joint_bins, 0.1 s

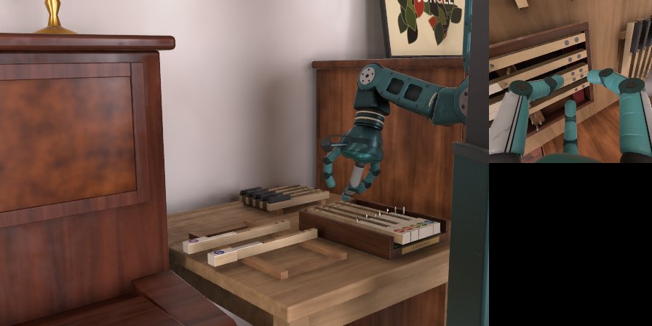R joints -27 -8 112 23 -110 38, 327 170 98, 39 18 -90, 91 -20 36, 44, tips 0 -20 152, 31 18 152, -30 18 152. Torso joints 811. Base. Camera -845 481 371, 98 -7 -17, -8 -100 -2

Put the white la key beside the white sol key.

121 122 132 114 134 91 75 128 128 128 128 128 128 128 128 128 128 128 128 128
